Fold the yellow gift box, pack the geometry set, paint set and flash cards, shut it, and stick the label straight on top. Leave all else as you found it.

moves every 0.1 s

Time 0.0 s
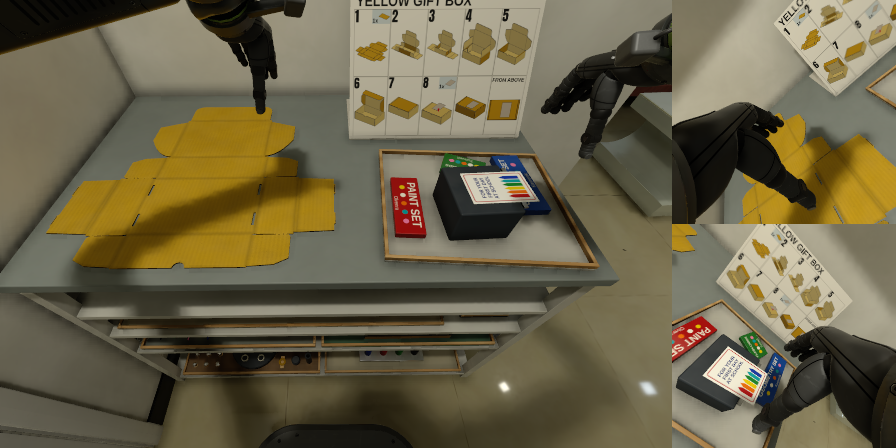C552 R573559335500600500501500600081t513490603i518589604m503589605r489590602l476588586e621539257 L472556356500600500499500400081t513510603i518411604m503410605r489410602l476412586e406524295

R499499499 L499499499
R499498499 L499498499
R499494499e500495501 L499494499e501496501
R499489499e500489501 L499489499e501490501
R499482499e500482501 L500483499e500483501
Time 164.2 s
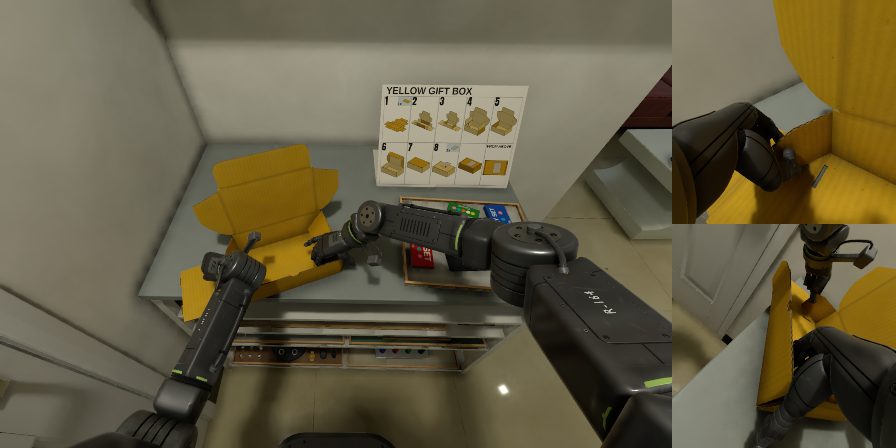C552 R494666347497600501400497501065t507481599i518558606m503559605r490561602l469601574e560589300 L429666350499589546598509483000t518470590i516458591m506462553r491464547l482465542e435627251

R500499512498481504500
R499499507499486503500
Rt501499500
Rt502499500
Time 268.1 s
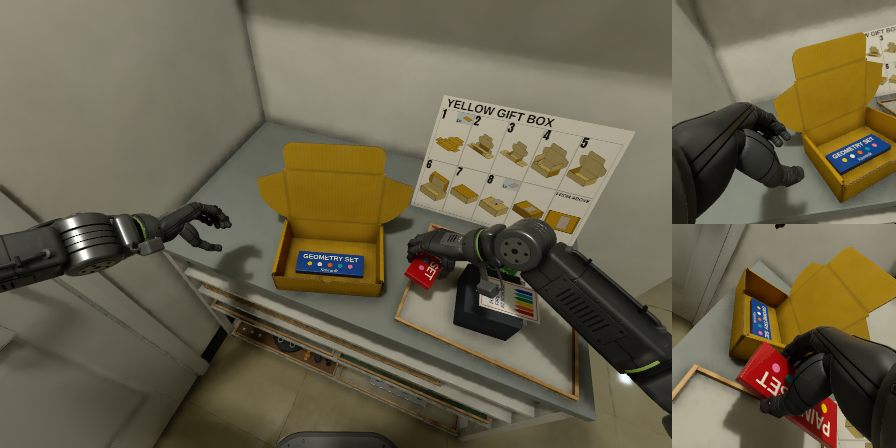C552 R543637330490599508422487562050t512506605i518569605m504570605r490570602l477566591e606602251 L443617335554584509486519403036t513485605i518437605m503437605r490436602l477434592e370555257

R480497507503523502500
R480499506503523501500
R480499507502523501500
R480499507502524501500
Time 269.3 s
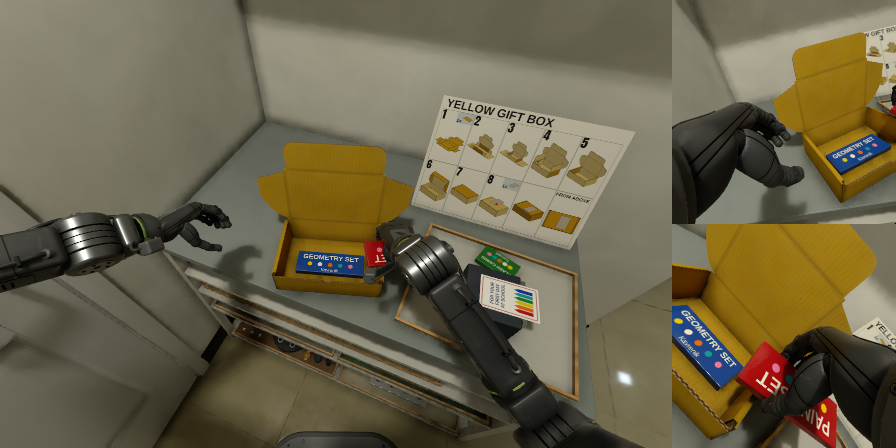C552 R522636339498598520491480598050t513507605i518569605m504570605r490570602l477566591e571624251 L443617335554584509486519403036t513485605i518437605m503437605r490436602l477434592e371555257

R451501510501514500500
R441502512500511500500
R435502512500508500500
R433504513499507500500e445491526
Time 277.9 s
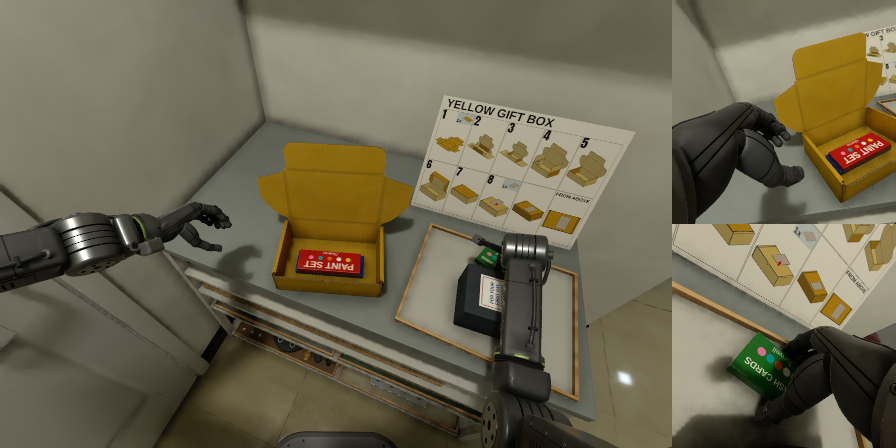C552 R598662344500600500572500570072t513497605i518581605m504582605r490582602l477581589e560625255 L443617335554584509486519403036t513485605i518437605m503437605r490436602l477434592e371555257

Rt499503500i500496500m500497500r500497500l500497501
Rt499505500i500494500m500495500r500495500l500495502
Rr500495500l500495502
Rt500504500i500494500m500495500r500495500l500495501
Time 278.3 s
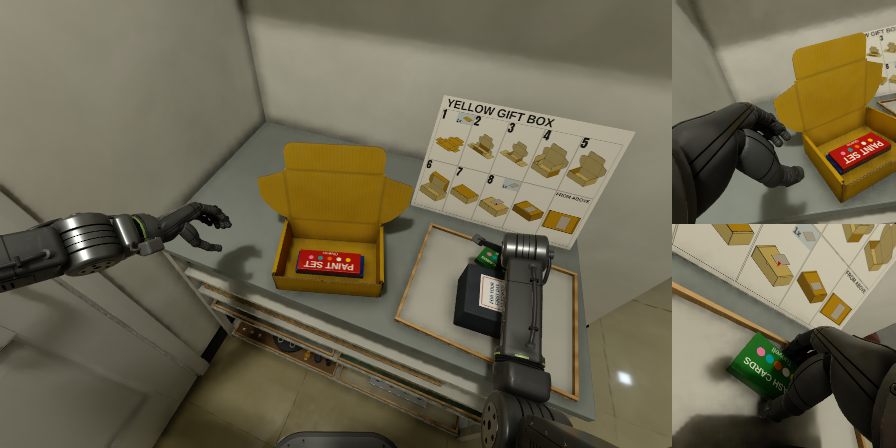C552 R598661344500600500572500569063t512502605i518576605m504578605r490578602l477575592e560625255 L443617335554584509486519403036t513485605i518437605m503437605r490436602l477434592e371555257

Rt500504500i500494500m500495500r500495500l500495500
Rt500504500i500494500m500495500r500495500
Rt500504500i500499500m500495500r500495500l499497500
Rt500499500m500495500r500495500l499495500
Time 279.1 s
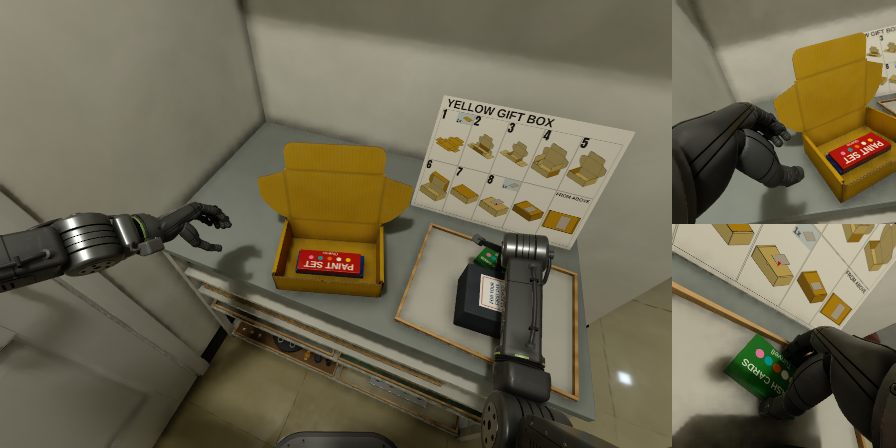C552 R598661344500600500572500570054t513505605i518571605m503572605r490571602l477568592e560625255 L443617335554584509486519403036t513485605i518437605m503437605r490436602l477434592e371555257

Rt501522498m500494499
Ri499486499m500492499l500499500
Rm500493499
R500497499t500522497
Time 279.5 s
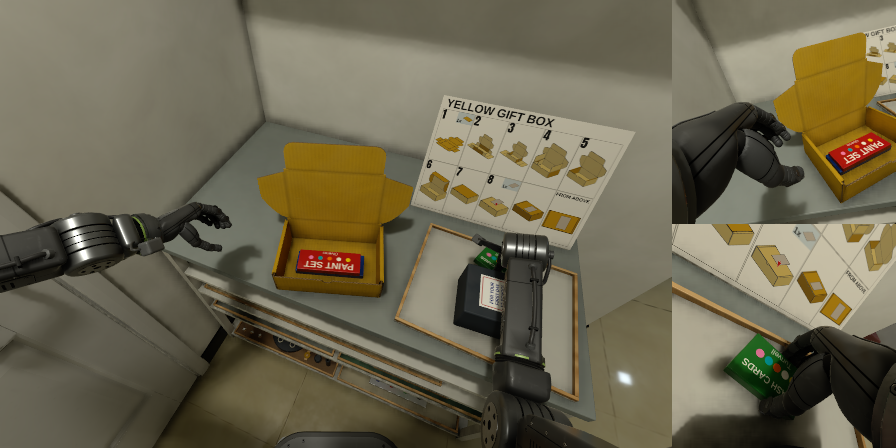C552 R598661344500600500572500570053t513505605i517571605m503571605r489570602l477567592e560625255 L443617335554584509486519403036t513485605i518437605m503437605r490436602l477434592e371555257

R500492499i500487499e506499500
R500478499501500499500e513499498
R501457499502500498500e515498499
R495442498505498495500e510499498
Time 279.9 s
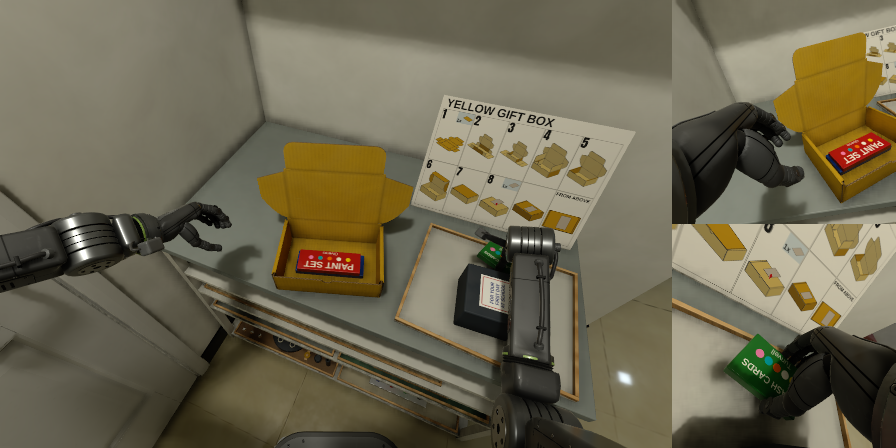C552 R598653344501600502572498569053t513505604i517571605m503571605r489570602l477567592e563625255 L443617335554584509486519403036t513485605i518437605m503437605r490436602l477434592e370555256

R485436496507494493500
R468448494508490493500
R451467492507485495500
R437484491505482497500
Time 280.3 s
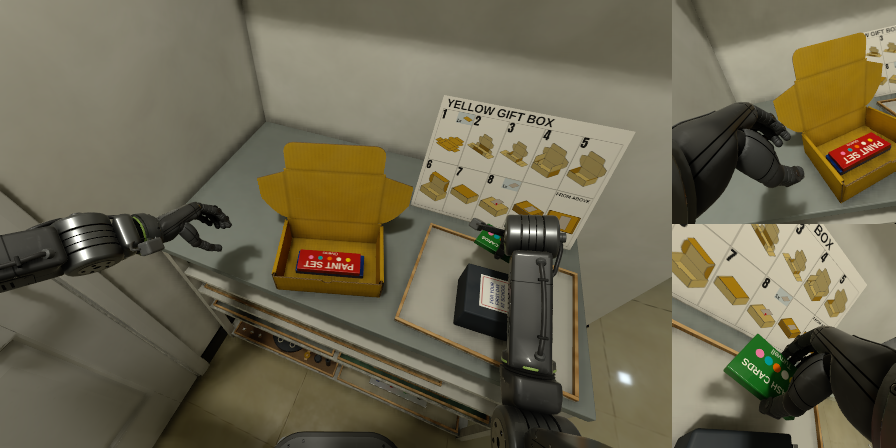C552 R587637343508599511562486577053t513505604i517571605m503571605r489570602l477567592e562626252 L443617335554584509486519403036t513485605i518437605m503437605r490436602l477434592e371555257

R430495490503480499500
R428498490502480499500
R427500490502479500500
R427500490502479500500t499522498r501496499
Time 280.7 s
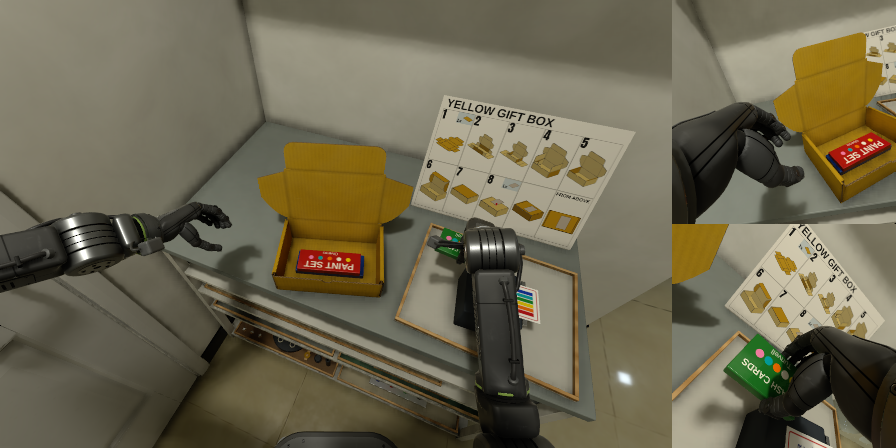C552 R567636341508599515546483587053t513505604i517571605m503571605r489570602l477567592e556628245 L443617335554584509486519403036t513485605i518437605m503437605r490436602l477434592e371555257

R427500490502479500500e486503486
R428500491502479500500
R428500491502480500500
R428500495502482500500
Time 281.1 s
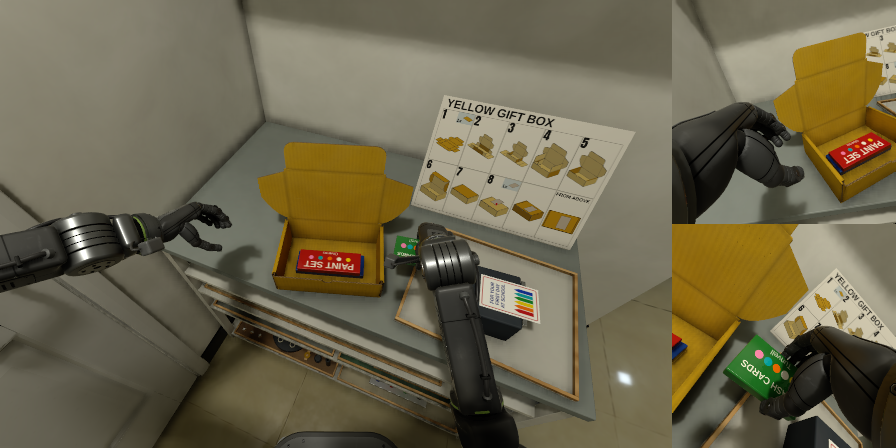C552 R539636338504598519521481596053t512505605i517570605m503571605r490570602l477567592e551629241 L443617335554584509486519403036t513485605i518437605m503437605r490436602l477434592e371555257

R427501502502487500500e481499510
R427502509501491501500e483497522
R428503513500494501500e490494533
R431507515498495501500e495491541
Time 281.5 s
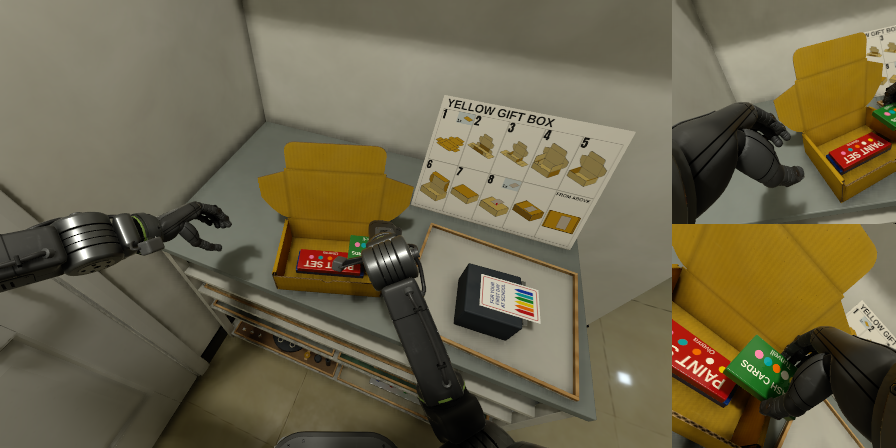C552 R515637341502598520511480597053t512505605i517570605m503571605r490570602l477567592e545628247 L443616335554584509486519403036t513485605i518437605m503437605r490436602l477434592e371555257

R435515515495496501500e497487548
R447527514489497502500e496485546
R464541511483498502500e495485541
R481543507483499502500e499487531
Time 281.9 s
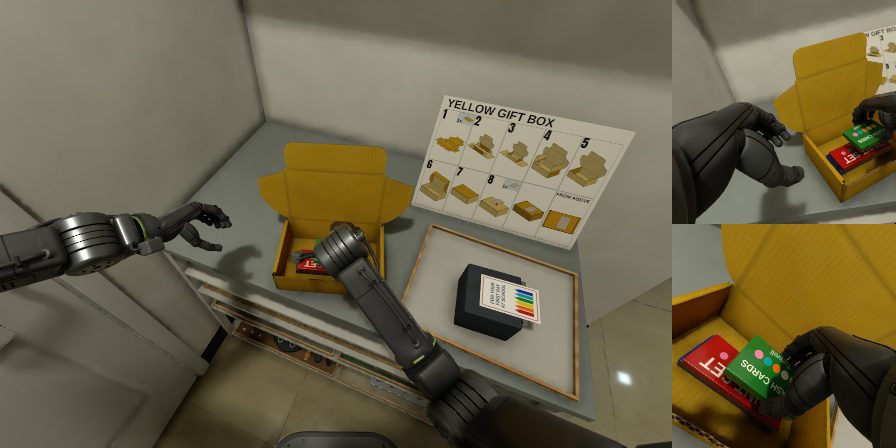C552 R498647345501600507508493599053t512505605i517570605m503571605r490570602l477567592e544624261 L443617335554584509486519403036t513485605i518437605m503437605r490436602l477434592e371555257

R492535503488500502500e504492520
R498521500e506496510
R501510499
hold
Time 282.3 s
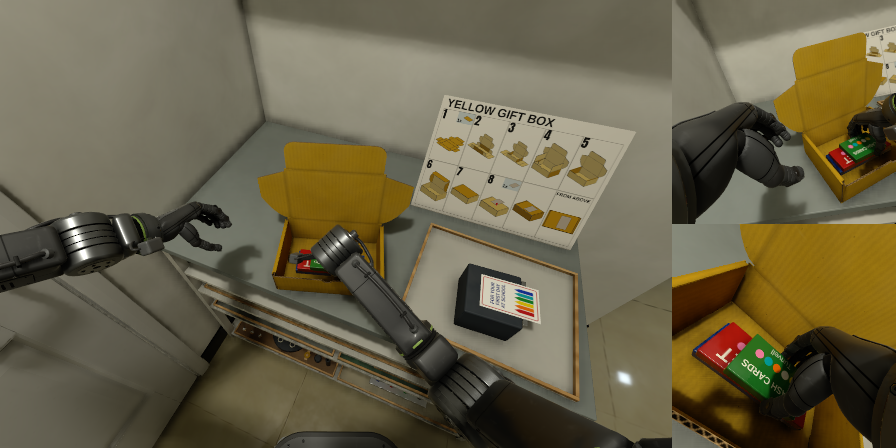C552 R497654346500600499508501600053t512505605i517570605m503571605r490570602l477567592e545622266 L443616335554584509486519403036t513485605i518437605m503437605r490436602l477434592e371555256

hold
hold
Rt500512500i500494500m500497500r500498500 L503500518497498493500t500504500i500496500m500496500r500496500l500496500
Rt500501500i500500501m500500501r500500501 L504500533494496487500
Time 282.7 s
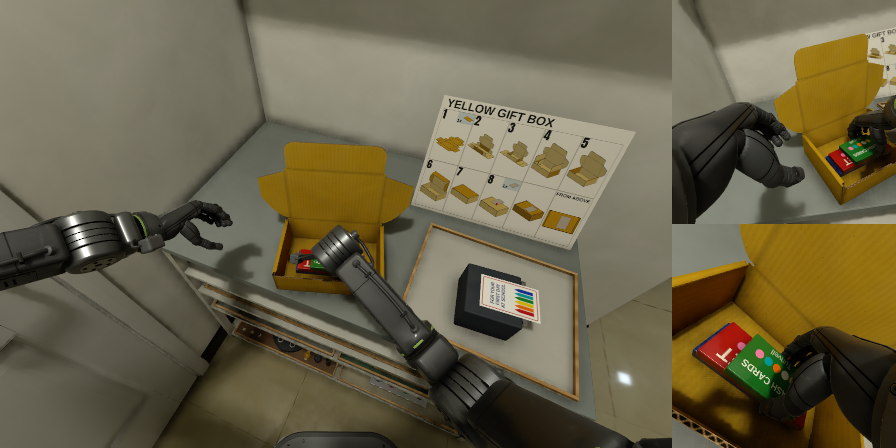C552 R497654346500600499508501600053t512505605i517570605m503571605r490570602l477567592e545622266 L443616336555583508486519403037t513485605i518436605m503436605r490436602l477433592e371555258

R500500500t500499500i500501500m500501500r500501500l500501500e515493515 L503499534495496488500i500496500
Rt500499500i500501500m500502500r500502500l500502500e530484530
Rt500498500i500502499m500502499r500502499l500503500e540475541
Rt500498500i500503500m500503500r500503500l500504500e539468544
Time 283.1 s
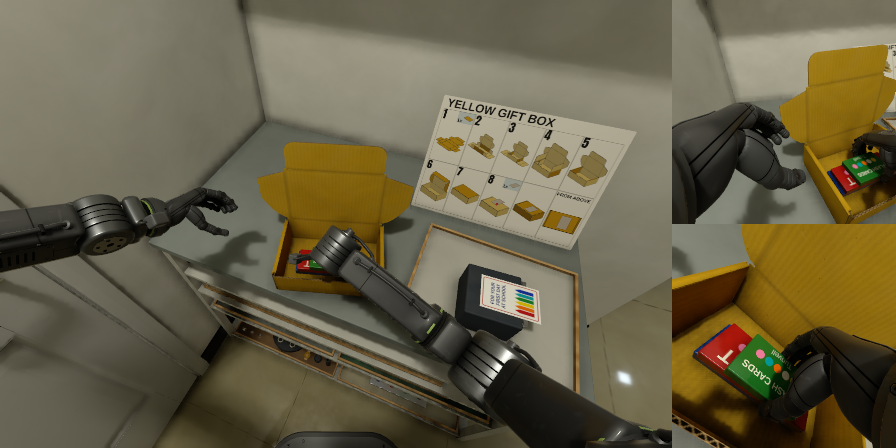C552 R496655346500600500508500600058t512502604i517573605m503573605r490572602l477569592e552618273 L444616344563577506491515402043t513488605i518432605m503433605r490433602l477430592e374552265

Rt500495500i500507500m500506500r500507500l500509499e534462545
Rt500498500m500506500l500510498e528457545 L501500499
Re522453543 L501500500
Ri500501500e515450541
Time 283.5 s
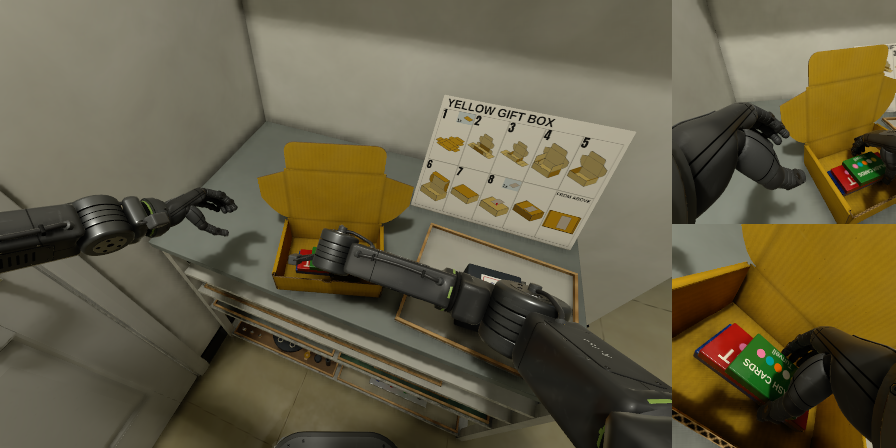C552 R496655346500600500508500600067t512499604i518579606m503579605r490579602l477579590e562605287 L444616344563577507491515402043t513488605i518432605m503433605r490433602l477430592e374552265

Re508447539
Re501445537
Re494443534
Re487442530
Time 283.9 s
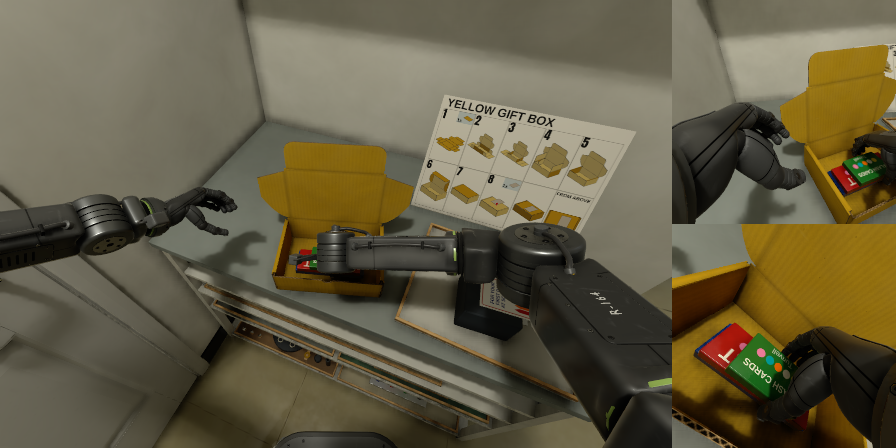C552 R496655345499600500508500600067t512499604i518579606m503579605r490579602l477580590e564588300 L444616344563577507491515402043t513488605i518432605m503433605r490433602l477430592e374552265

R503491500501500500500e486444525 L502500505499499497500
R504474499504500502500e496448518 L503500523496497491500
R505460497508501504500e508458511 L504499541494495485500e528477550
R506456496513501507500e518472504 L505498553492494481500e536481556
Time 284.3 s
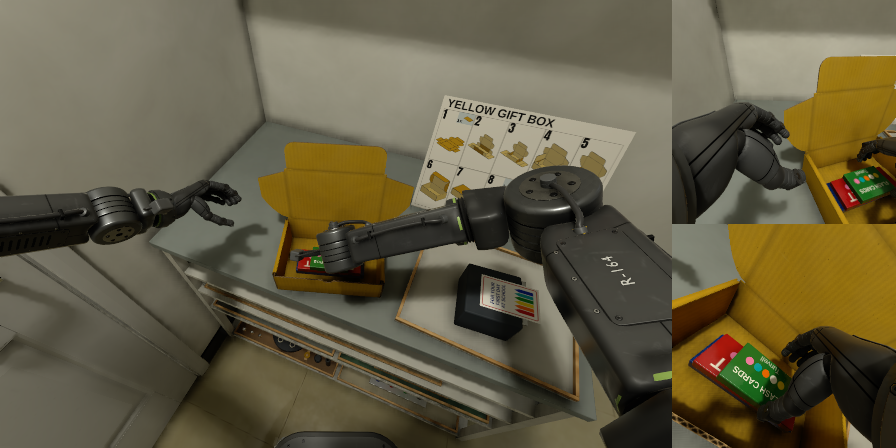C552 R497647345497600506509494599067t512499604i518579606m503579605r490579602l477580590e563571307 L445617353571570505496511401043t513489605i518432605m503433605r490433602l477430592e378549273

R507457495516501510500e523483499 L505498557492494480500e537496551
R507455496518501511500e525487497 L506499556491494480500e535512545
R507449499517501512500e528485495 L505499549492495482500e532519534
R509442504515501512500e530481494 L504500531495496488500
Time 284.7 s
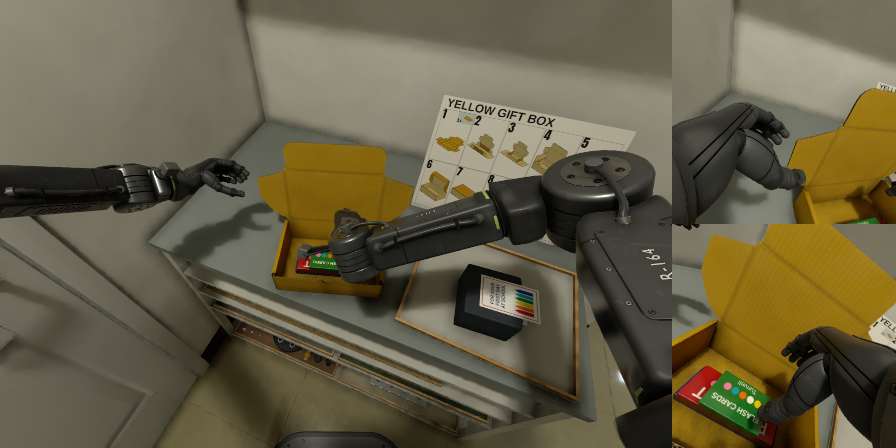C552 R498631345485596525512476596067t512499604i518579606m503579605r490579602l477580590e570565305 L447616370585553503503501400044t513489605i518432605m503433605r490433602l477430592e390549288

R511436508512501513500e532477492
R512431510511501513500e531473491
R513429510509501513500e531471489
R512429512506500511500e528468488 L501499499500499500500e501502501
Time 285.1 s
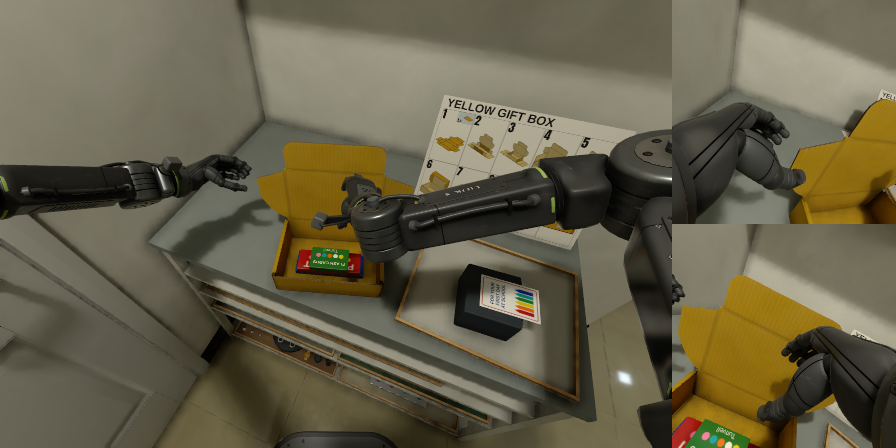C552 R501612348473590536516468593067t512499604i518579606m503579605r490579602l477580590e581556303 L447616373586550504505500400043t513489605i518432605m503433605r490433602l477430592e392551290

R512431515501499508500e526468487
R512435519494497505500e521466487
R512444526488495502500
R512460538483493501500
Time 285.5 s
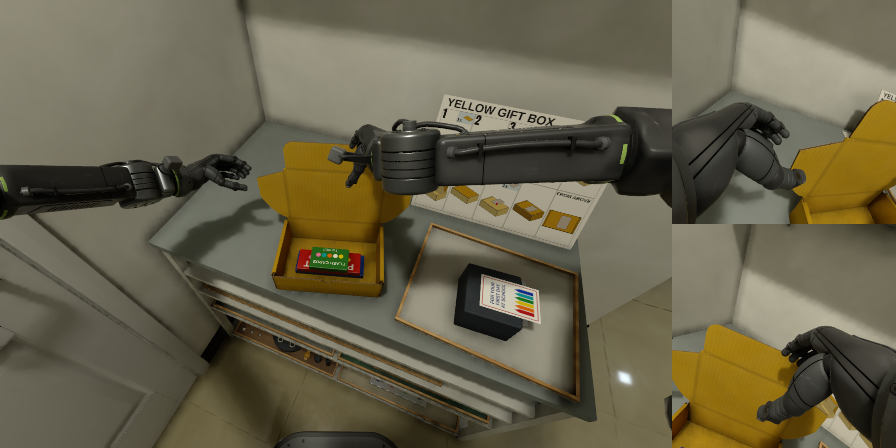C552 R505589356466590529515475596067t512499604i518579606m503579605r490579602l477580590e588545299 L447615373586550504505500400043t513489605i518432605m503433605r490433602l477430592e392551290

R510483546482492501500
R508511546486493502500
R505527537491496502500
R503526522
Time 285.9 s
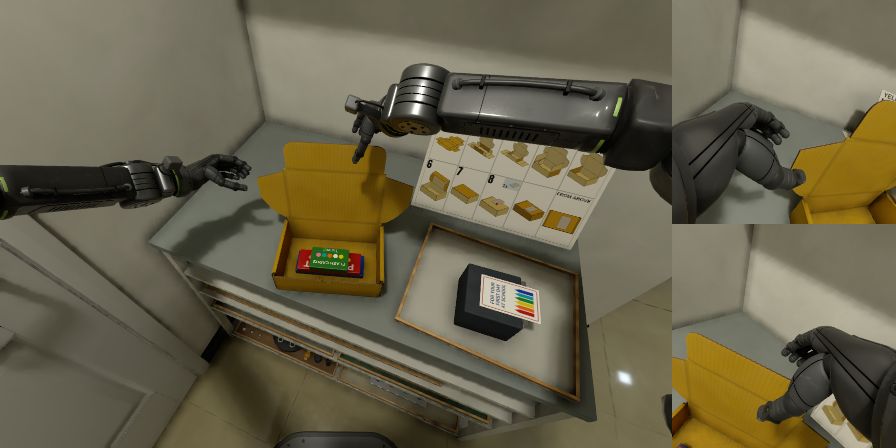C552 R508591370463592511508491599067t512499604i518579606m503579605r490579602l477580590e586543299 L447616373586550505505500400043t513489605i518432605m503433605r490433602l477430592e392551290

hold
hold
hold
hold
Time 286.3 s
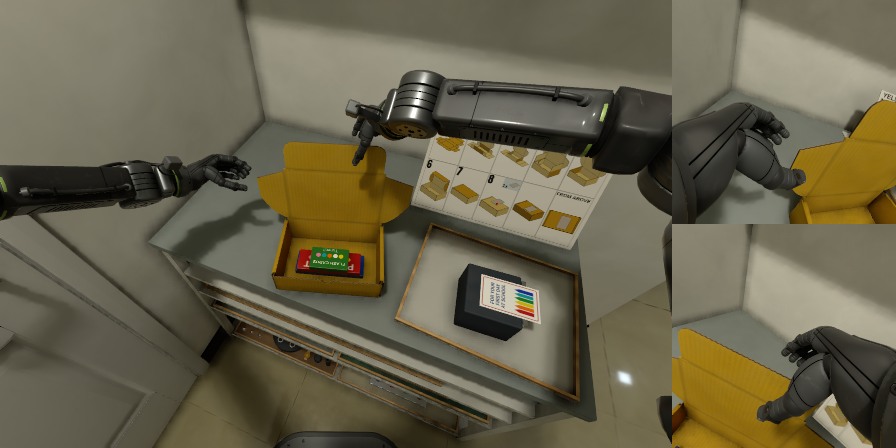C552 R508593371463592511508492599067t512499604i518579606m503579605r490579602l477580590e585545300 L447615373586550505505500400043t513489605i518432605m503433605r490433602l477430592e392551290

hold
R501500499
R501501499t500505500i500497500m500495500r500495500l500496502
R501506499t500510500i500491500m500490500r500490500l500491502e498500501
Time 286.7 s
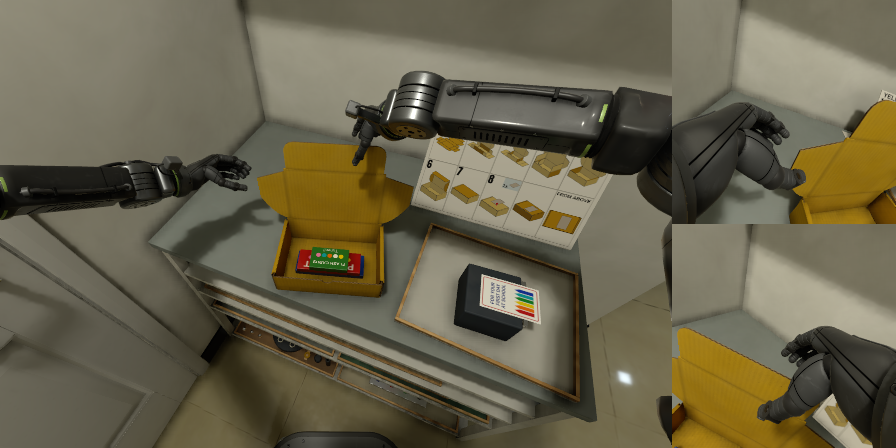C552 R508594371463592511508491599063t512502605i517578606m503577605r490576602l477578591e585545300 L447616373586550504505500400043t513489605i518432605m503433605r490433602l477430592e392551290

R501510499t500512500i500489500m500488500r500488500l500489502
R501514499t500511500i500489500m500488500r500488500l500489500
R501512499t500511500i500489500m500488500r500488500l500489500
R501508499t500510500i500488500m500488500r500488500l499489500
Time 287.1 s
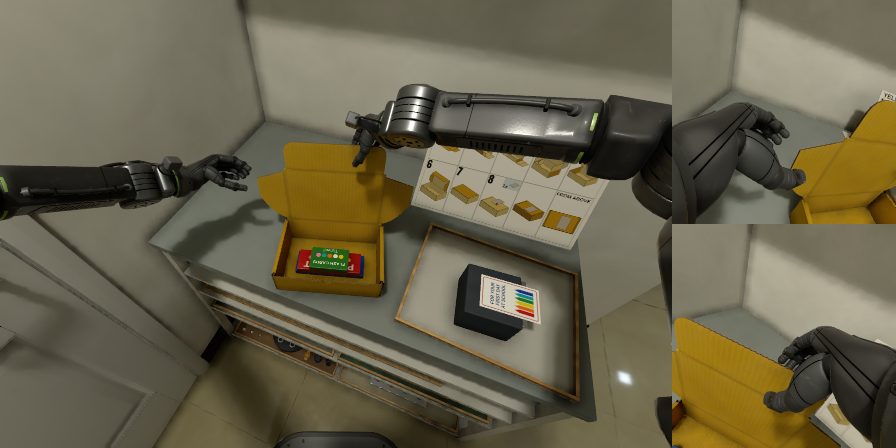C552 R508598371463592511508492599038t512514605i517565606m503563605r490563602l477565592e585547301 L447616373586550505505500400043t513489605i518432605m503433605r490433602l477430592e392551290

R501503499t500510500i500487500m500488500r500488500l500488500
Rt500510500i500494500m500495500r500495500l500495500
Rt500504500i500494500m500495500r500496500l500495500
Rt500504500l500498500
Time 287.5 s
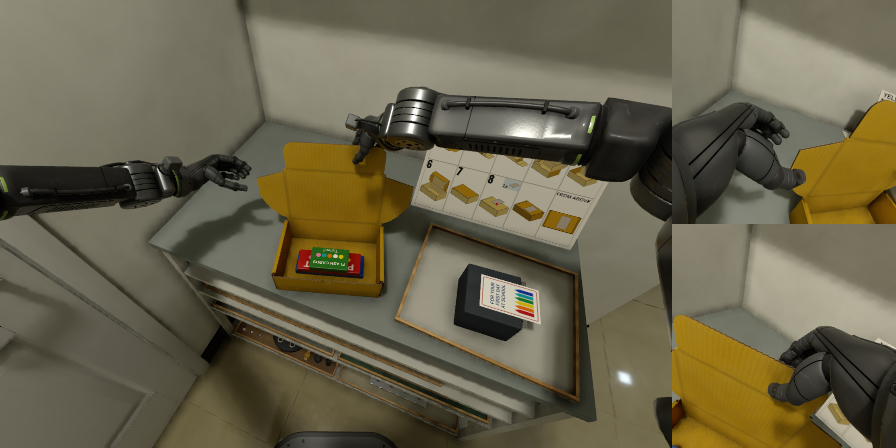C552 R508599371463592511508491599015t512525605i517553606m503553606r490553602l477554592e585547301 L447616373586550505505500400043t513489605i518432605m503433605r490433602l477430592e392551290

Rt501503499i500496499m500498499r500495500l500495500
Rt500501500m500498500r500498500l500497500
Rt500505500i500494500m500495500r500495500l500495500
Ri500496500r500495500l500495500
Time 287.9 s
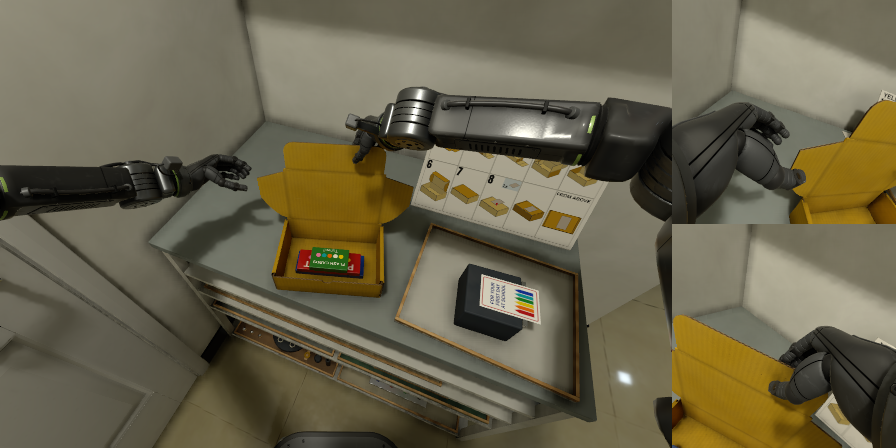C552 R508599371463592511508492599008t513528605i518548606m503549605r490548602l477549592e584547301 L447616373586550505505500400043t513489605i518432605m503433605r490433602l477430592e392551290

Rt500505500i500495500m500495500r500495500l500494500
Rt500505500i500494500m500494500r500495500
Rt500505500
R501500493506500499500t500506498i500496499m501498499r500496500l500497500
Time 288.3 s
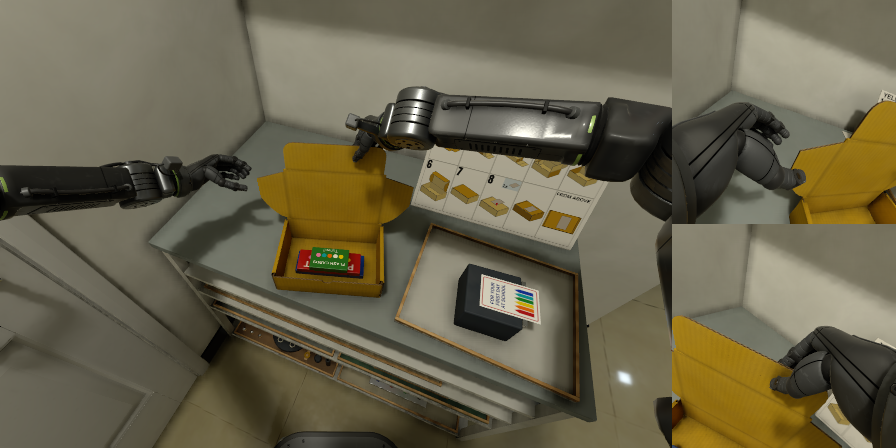C552 R508598371463592511508491599000t513531605i518544606m503544606r490543603l477544592e584547301 L447616373586550505505500400043t513489605i518432605m503433605r490433602l477430592e392551290

R500500485514500498500t503524489i499488494m501495496r500496500l500496500
R499501479521500498500t506538475i498480488m501491493r501494497
R499502477524500498500t507541469i498477485m501488493r501492496l501497499
R498503479525500499500t506540471r502491495l502496498
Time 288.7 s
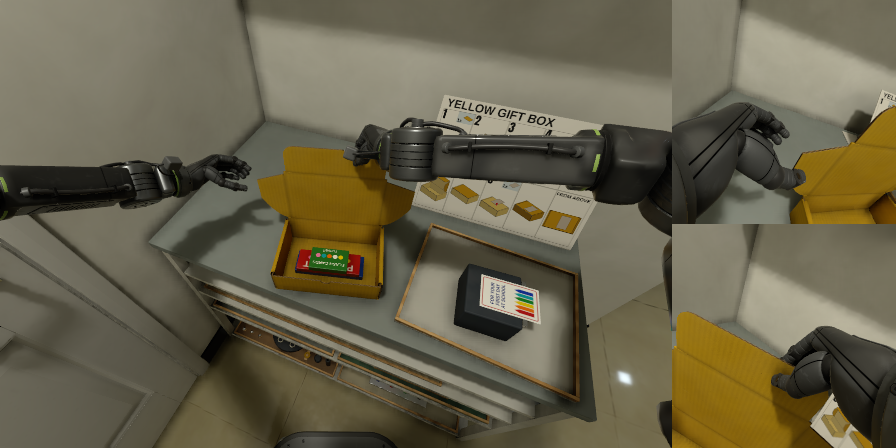C552 R508599366466589532508469595000t514536603i518545605m502543605r489542603l476542592e588551299 L447616373586550504505500400043t513489605i518432605m503433605r490433602l477430592e392551290

R498503481525500499500i498474485r502492496l502496498
R498505483526500499500i498473484m502488493e504527496
R498507484526500499500r501494497
R498509484525500499500
